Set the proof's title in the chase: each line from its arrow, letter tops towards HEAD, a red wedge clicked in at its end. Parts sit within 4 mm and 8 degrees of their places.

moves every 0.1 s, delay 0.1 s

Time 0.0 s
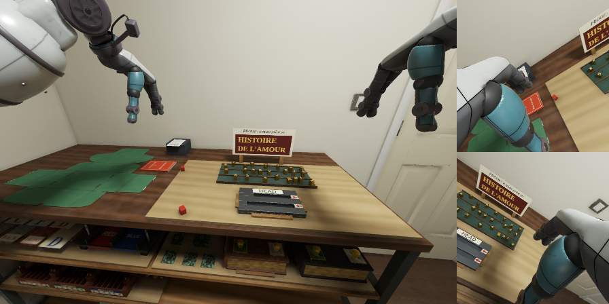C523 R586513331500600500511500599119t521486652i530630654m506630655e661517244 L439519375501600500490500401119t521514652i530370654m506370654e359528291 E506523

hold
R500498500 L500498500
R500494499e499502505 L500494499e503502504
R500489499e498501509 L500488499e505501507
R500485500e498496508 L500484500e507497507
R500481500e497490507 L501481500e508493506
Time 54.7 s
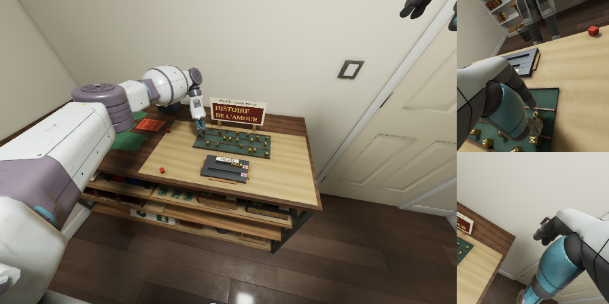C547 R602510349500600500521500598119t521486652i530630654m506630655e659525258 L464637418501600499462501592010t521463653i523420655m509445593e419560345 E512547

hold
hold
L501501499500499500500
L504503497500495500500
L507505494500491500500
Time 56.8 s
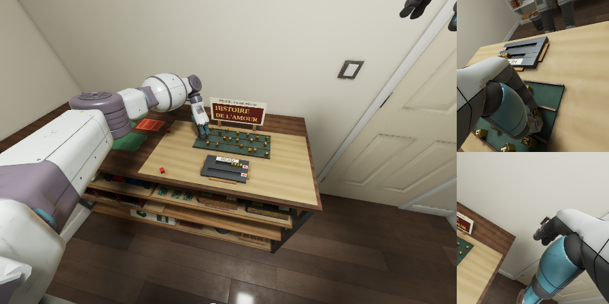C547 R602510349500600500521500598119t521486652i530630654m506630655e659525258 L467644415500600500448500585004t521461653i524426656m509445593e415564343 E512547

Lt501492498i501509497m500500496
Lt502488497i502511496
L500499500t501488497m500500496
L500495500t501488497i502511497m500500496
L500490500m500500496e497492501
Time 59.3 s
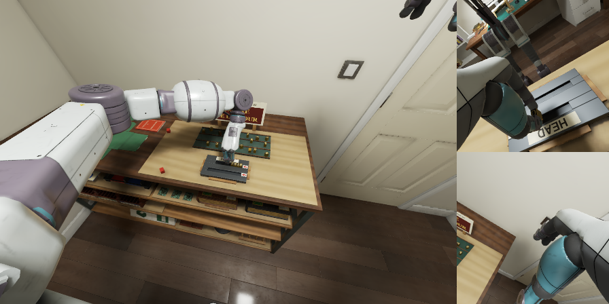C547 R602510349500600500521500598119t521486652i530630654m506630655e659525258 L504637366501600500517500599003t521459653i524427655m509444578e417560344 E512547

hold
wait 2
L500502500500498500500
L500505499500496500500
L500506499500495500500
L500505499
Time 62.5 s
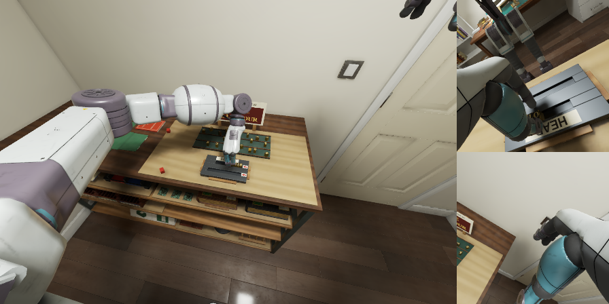C547 R602510350500600500521500598119t521486652i530630654m506630655e659525258 L505639366501600500511500599010t521463653i523421655m509446590e416560344 E512547

L503495506500487500500m500500502
L505497512500477500500m500500501
L507497517500468500500e486501496
L507498518500463500500e482501495
L508498519500461499500e479502493
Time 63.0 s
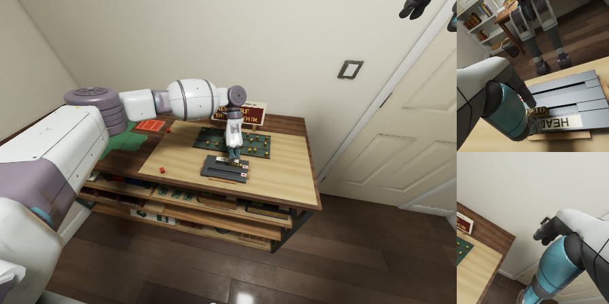C547 R602510350500600500521500598119t521486652i530630654m506630655e659525258 L508635372500600500472500596010t521463653i523420655m508446593e411561342 E512547

L508499519500461499500e478502491
L508500519501462499500e478501491
L507501519501462499500e477500491
L508502520501462498500e477499491
L508502521501461498500e479496492
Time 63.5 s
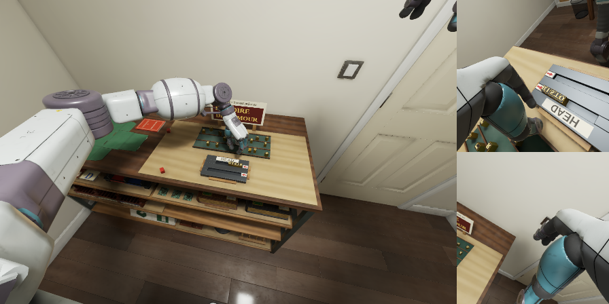C547 R602510350500600500521500598119t521486652i530630654m506630655e659525258 L512635382499600499416500554010t521463653i523420655m508446593e401561338 E512547

L508502520501462499500e482493493
L507502517501465499500e486492495
L506502514501470498500e490491496
L504503511501478499500e493492498
L503503508501485499500e497493500
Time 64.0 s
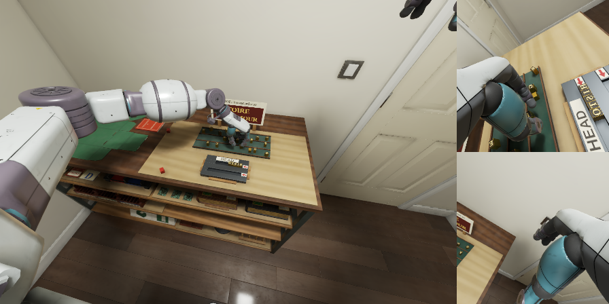C547 R602510350500600500521500598119t521486652i530630654m506630655e659525258 L516636392501600499400501494010t521463653i523420655m508446593e395556337 E512547

L502504504501492499500
hold
hold
hold
hold
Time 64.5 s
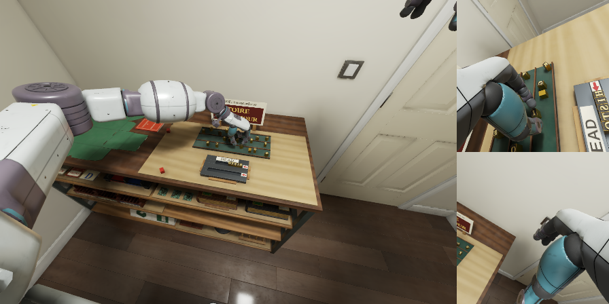C547 R602510349500600500521500598119t521486652i530630654m506630655e659525258 L517637393502600500401502484010t521463653i523420655m508446593e395555336 E512547

L506503505
L512507509
L510512507
L504514503
L500512500
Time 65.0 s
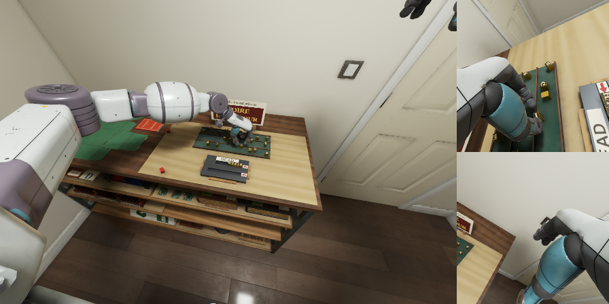C547 R602510349500600500521500598119t521486652i530630654m506630655e659525258 L520640396501600500401501484010t521463653i523420655m508446593e399558338 E512547

L499507499
hold
hold
hold
Lt500498500
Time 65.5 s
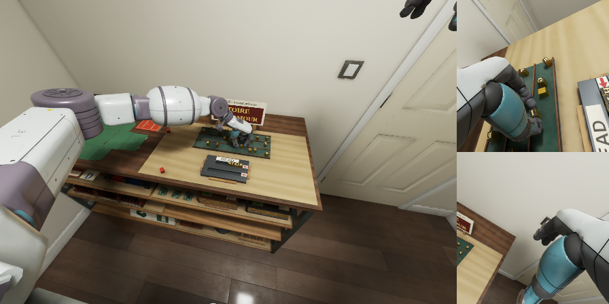C547 R602510349500600500521500598119t521486652i530630654m506630655e659525258 L520643396502600500401502484010t521463653i523421655m508446593e399559338 E512547

Lt500495500i500503500
hold
L500500500t500495500i500504500
Lt500496500i500504500
Lt500500499i500499500
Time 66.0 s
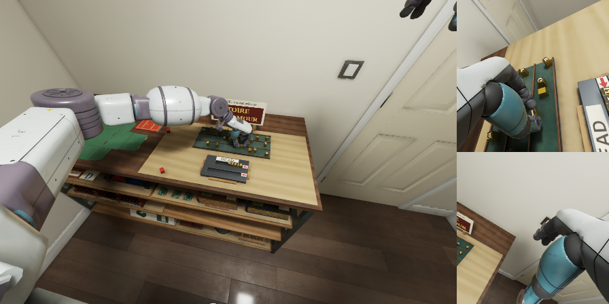C547 R602510349500600500521500598119t521486652i530630654m506630655e659525258 L520643396502600500401502484003t521458653i524423655m508446593e400559338 E512547

Lt501496499i501504499m500500499
Lt501492497i501508497m500500496
L500499500t501489497i502511497
L500495500m500500496
L500490500m500500496
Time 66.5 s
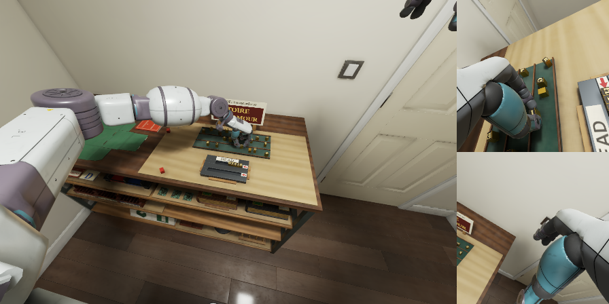C547 R602510349500600500521500598119t521486652i530630654m506630655e659525258 L520642396502600500401502484001t521457653i524425654m508446589e399559338 E512547

L500484500m500500496
L499481499500499501500m500500496e497487501
L496486495500493501500m500500496e491483498
L492493489500486500500e485483494
L489497484500481500500m500500496e478489490
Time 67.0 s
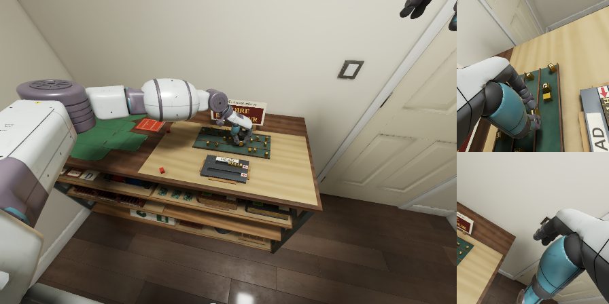C547 R602510350500600500521500598119t521486652i530630654m506630655e659525258 L518636394501600500404501474001t521457653i524425654m509445583e395553337 E512547

L488497480499478499500e475504486
L486499478499475499500e473523482
L486497477500472500500t502490497m500499498e474536478
L484499475500469500500e478541478
L482499474500466500500e483532481
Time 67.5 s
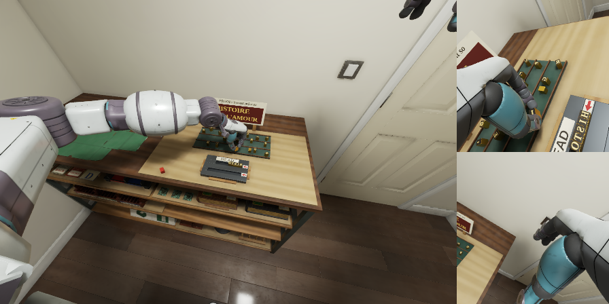C547 R602510350500600500521500598119t521486652i530630654m506630655e659525258 L511634382502600499427501431002t522457653i524425654m509445579e382564327 E512547

L481499472500464501500e489521487
L483499474501466501500e496514492
L485502476500470501500e501512496
L489503482500477501500e504510500
L493503487500485501500
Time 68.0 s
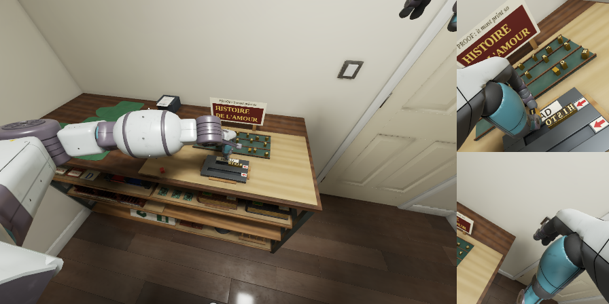C547 R602510350500600500521500598119t521486652i530630654m506630655e659525258 L502634370503600501476502403002t522457653i524425654m509444578e379573323 E512547

L496505493499492501500
L499505498
L500504499
L500502499500500501500
hold
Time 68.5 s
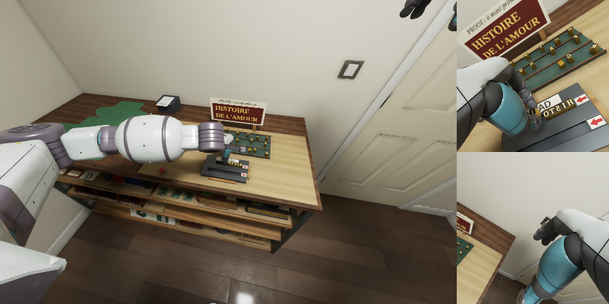C547 R602510349500600500521500598119t521486652i530630654m506630655e659525258 L500636367502600501484501401002t522457653i524425654m509444578e379575322 E512547

hold
hold
L500502500
L500504500500499500500
L500506500500498500500
L500506501500498500500
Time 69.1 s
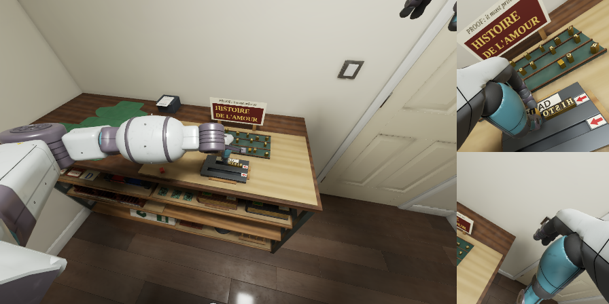C547 R602510349500600500521500598119t521486652i530630654m506630655e659525258 L501637367502600501485501401002t522457653i524425654m509444578e380576322 E512547

L500506500500498500500
L500506500
L500506500
L500505500
L501504499
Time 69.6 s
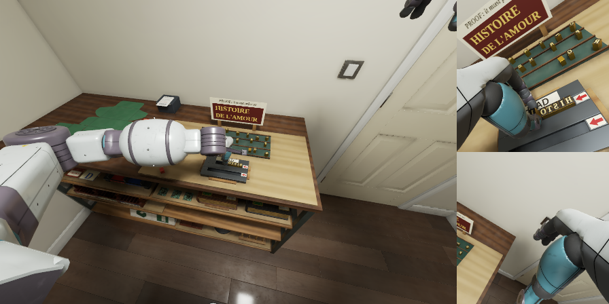C547 R602510349500600500521500598119t521486652i530630654m506630655e659525258 L500641368502600501487501401002t522457653i524425654m509444578e381577322 E512547

L503504499
L503503499
hold
hold
L500500500t502491498i501509497
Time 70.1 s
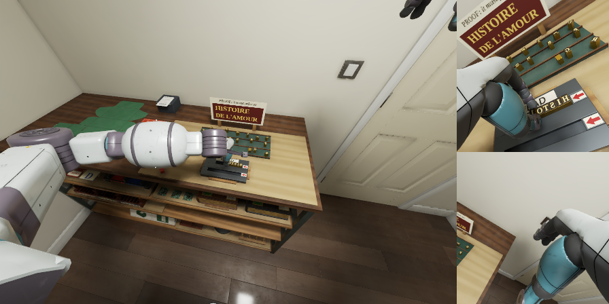C547 R602510349500600500521500598119t521486652i530630654m506630655e659525258 L501642367502600501487501401002t522457653i524425654m509444578e381578322 E512547

Lt501496499i500504499
Lt500501500i500499500
hold
Li500499500
Lt500501500
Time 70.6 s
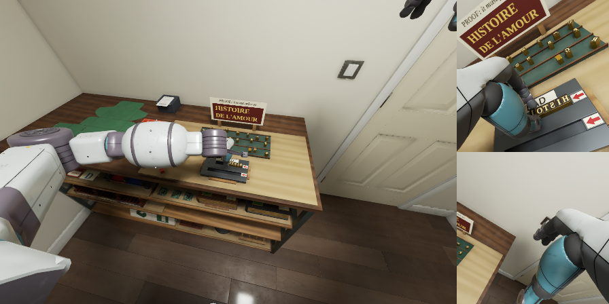C547 R602510349500600500521500598119t521486652i530630654m506630655e659525258 L501642367502600501487501401004t522459653i524423655m509444578e381578322 E512547

L500500500t500502500i500498500
hold
hold
Lt500502500m500501506
Lt500502500i499500500m500500507
L500497500t500502500m500500507
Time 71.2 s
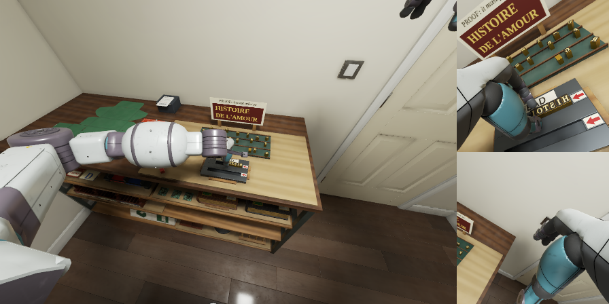C547 R602510349500600500521500598119t521486652i530630654m506630655e659525258 L501642367502600501487501401007t521461653i524421655m509445581e381578322 E512547

L500493500t500502500i499499500m500503506
L500488500m500502505
L500485500m500500506e500490504
L505486506
L512491513m500499502
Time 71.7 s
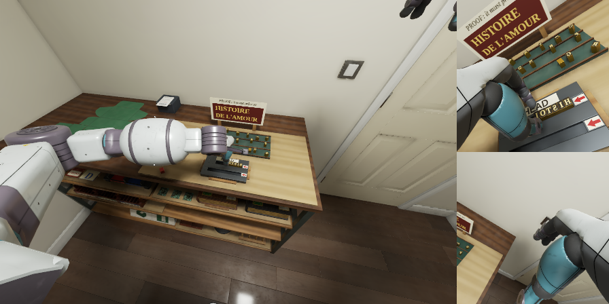C547 R602510349500600500521500598119t521486652i530630654m506630655e659525258 L502636368502600501487501401010t521464653i523420655m509447591e382575324 E512547

L522496523m500499501
L530497533500499500500
L535498537500498500500m500500501e539501522
L536499538e541499521
L536500538501499500500e541500518
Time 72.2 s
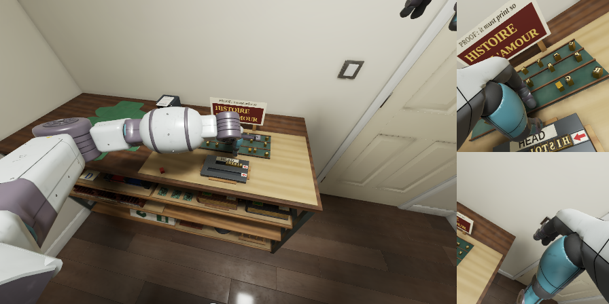C547 R602510349500600500521500598119t521486652i530630654m506630655e659525258 L516634382502600500489500401010t521463653i523420655m509446593e399576333 E512547

L536501537501499500500e542501516
L532503534501499500500e538502513
L528504530e533502510
L521504523e525502507
L514504516501499500500e517502504
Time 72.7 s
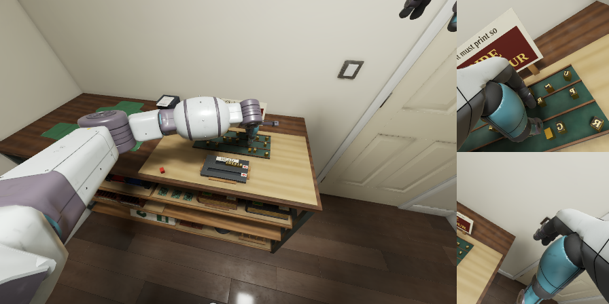C547 R602510350500600500521500598119t521486652i530630654m506630655e659525258 L533636400501600499490499401010t521463653i523420655m509446593e419576340 E512547

L507503508
hold
hold
hold
L497504507
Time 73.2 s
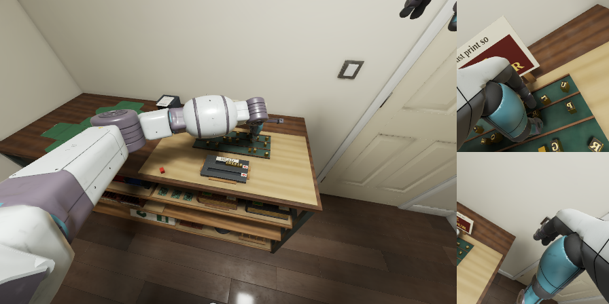C547 R602510350500600500521500598119t521486652i530630654m506630655e659525258 L536637403501600500491500400010t521463653i523420655m509446593e421577341 E512547

L494509512500499499500
L495513509
L498514503
L500511501501500500500
L500507500
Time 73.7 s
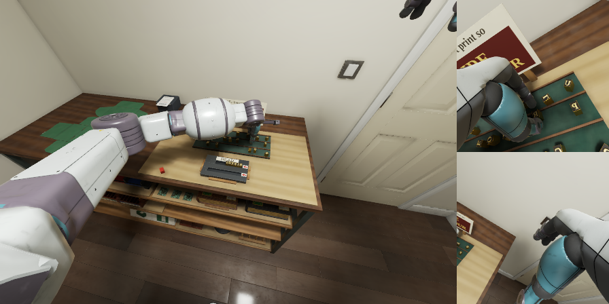C547 R602510349500600500521500598119t521486652i530630654m506630655e659525258 L535642407502600500492500400010t521463653i523420655m509446593e421580340 E512547

hold
L500501500
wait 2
Lt500499500i500501500
Lt500496500i500504500
hold
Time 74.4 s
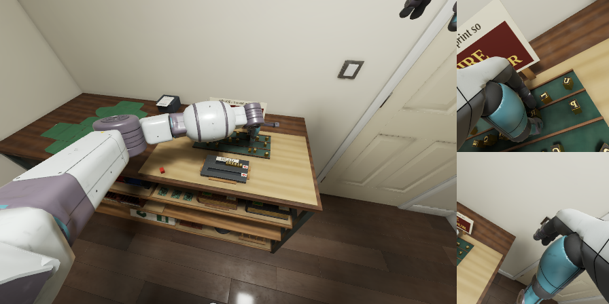C547 R602510350500600500521500598119t521486652i530630654m506630655e659525258 L534643407502600500492501400008t521462653i523421655m509446593e421580340 E512547

Li501505500
Lt500497500i501505500
Lt500497500i501505500
Lt500499499i500502499
Lt501494498i501506498m500500497
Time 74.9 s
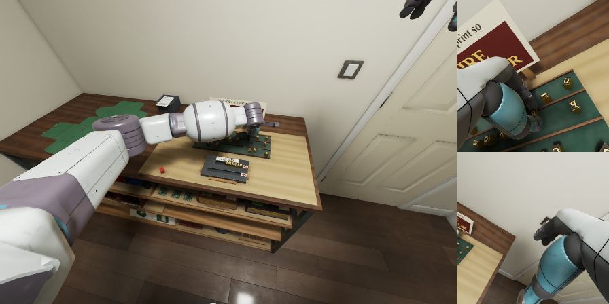C547 R602510350500600500521500598119t521486652i530630654m506630655e659525258 L534643407502600501492501400003t521460653i524426655m509446593e421580340 E512547

Lt501490497i501510496m500501496
Lt501489497
L500499500i501510497m500500496
L500495500m500500496
L500490500m500500496e499492502
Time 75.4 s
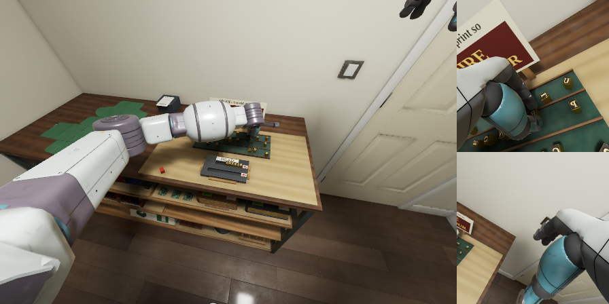C547 R602510349500600500521500598119t521486652i530630654m506630655e659525258 L534643407502600500492501400002t521459652i524426654m509446587e421580340 E512547

L500484500m500500496e498489503
L498481499
L493486492m500500496
L485493484500501500500
L474497473499502500500m500500497
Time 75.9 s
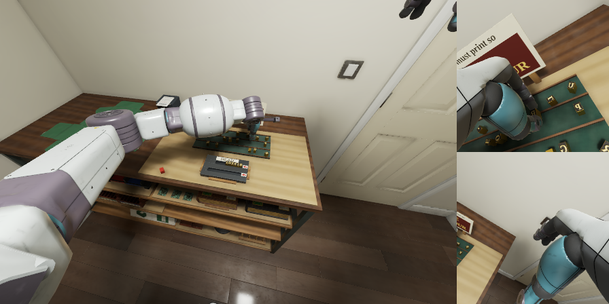C547 R602510350500600500521500598119t521486652i530630654m506630655e659525258 L531636403502600501491501400002t521459652i524427655m509446582e416577340 E512547

L465497464499502500500e457497487
L461496459500503500500m500499498e454495484
L461497459e454496481
L462499459499502500500e456496479
L463501460498503501500e458496478
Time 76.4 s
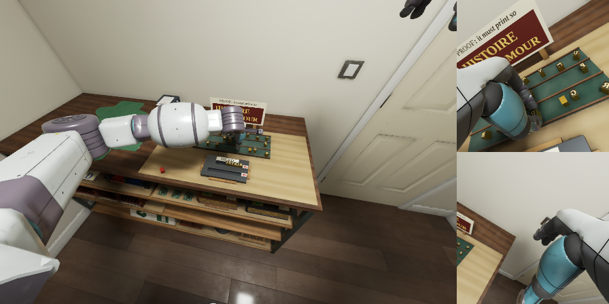C547 R602510349500600500521500598119t521486652i530630654m506630655e659525258 L511634383503600502487502401002t521459652i524427655m509445579e392575330 E512547

L467502464e463496479
L472501470499502500500e469496481
L480501478e477496485
L486503485
L494503494
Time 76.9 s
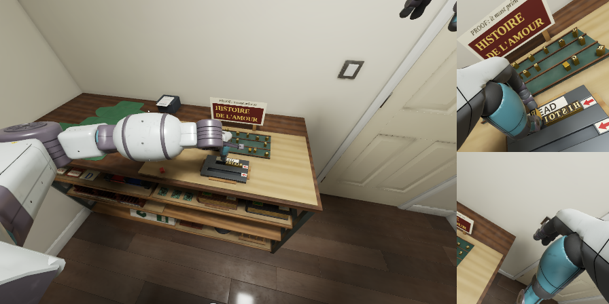C547 R602510349500600500521500598119t521486652i530630654m506630655e659525258 L498635369502600501484502401002t521459652i524427655m509445579e377573321 E512547

L498505498
L500504501
L500501501
hold
hold
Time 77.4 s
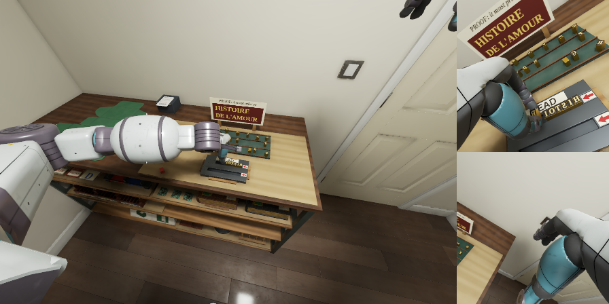C547 R602510349500600500521500598119t521486652i530630654m506630655e659525258 L497636368502600501484501401002t521459652i524427655m509445579e377574320 E512547

hold
L500501500
L500503500500499500500
L500505500500497500500
L500505500500497500500
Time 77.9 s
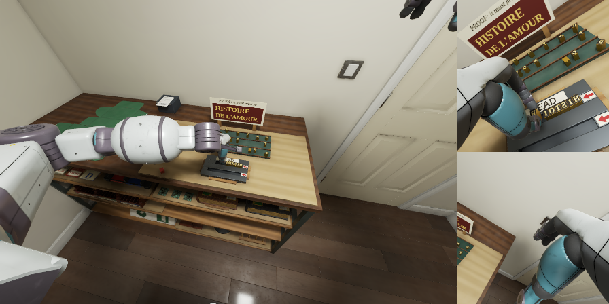C547 R602510350500600500521500598119t521486652i530630654m506630655e659525258 L497637368502600501486501401002t521459652i524427655m509445579e377575321 E512547

L500505500
L500506500
L500506500t502490497m500499499
L501505500
L502505500
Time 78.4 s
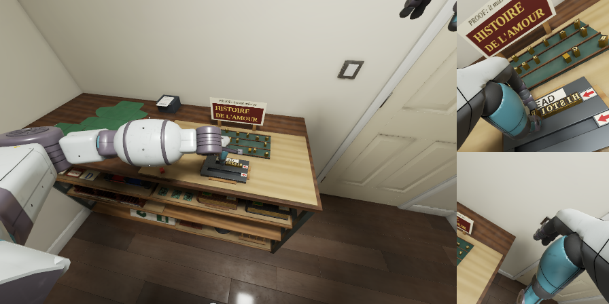C547 R602510349500600500521500598119t521486652i530630654m506630655e659525258 L497640368502600501487501401003t521459652i524426655m509444578e378576320 E512547

L503505499
L503504499
hold
hold
Lt502491498
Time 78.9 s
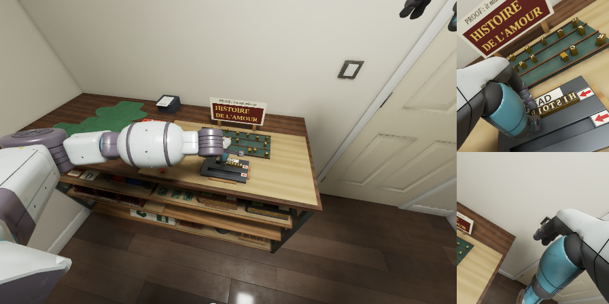C547 R602510349500600500521500598119t521486652i530630654m506630655e659525258 L498642368502600501487501401003t522458652i524426655m509444578e379578321 E512547

Lt501496499i501505499
Lt499500500i500499500
Lt500501500
hold
Lt500501500i500499500
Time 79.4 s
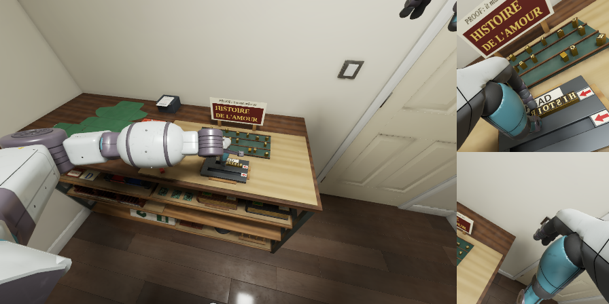C547 R602510349500600500521500598119t521486652i530630654m506630655e659525258 L498642368502600501487501401005t521460653i524424655m509444578e379578321 E512547

hold
L500498500
L500494500
L500489500m500500501
L500485500i499499500m500500502e500491504
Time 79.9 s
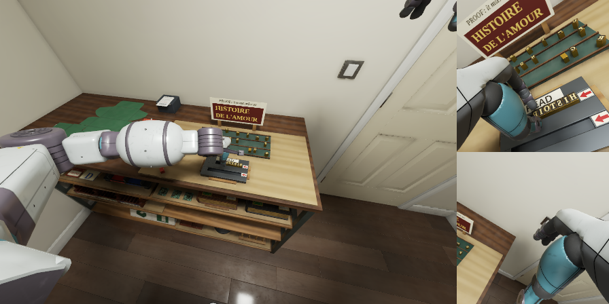C547 R602510349500600500521500598119t521486652i530630654m506630655e659525258 L498640368502600501487501401006t521460653i524424655m509444578e379577321 E512547

L500485507500501501500t500501501i499498500m500501509e500489504
L500490517500503501500m500501506e500491503
L500494531500507500500t500501501i500499500m500501509e499491503
L499498543500511500500t500501500m500500506e500491504
L499499552500512499500m500500506e502491505
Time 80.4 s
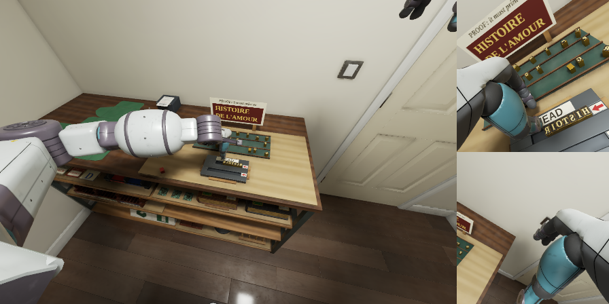C547 R602510349500600500521500598119t521486652i530630654m506630655e659525258 L498635380501600500477501403007t521462654i523422655m509446589e379571323 E512547

L500499555500513499500e506491506
L499503549500512500500m500500502e508494507
L499503543501510499500e508496507
L499504533501508499500
L500504523501506499500
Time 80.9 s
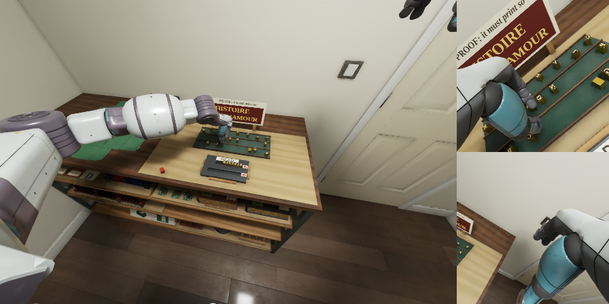C547 R602510349500600500521500598119t521486652i530630654m506630655e659525258 L498636404501600499458500409008t521462653i523422655m509446592e383568327 E512547

L500503514
L499502505501501500500
hold
hold
L500501501
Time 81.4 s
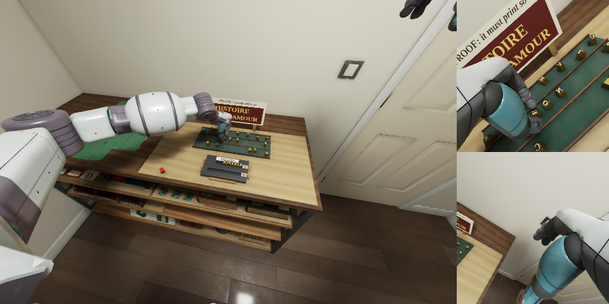C547 R602510349500600500521500598119t521486652i530630654m506630655e659525258 L498637408501600501456501410008t521462653i523422655m509446592e384569328 E512547

L500503507
L500506513500501500500
L501511511
L501514504
L500512500
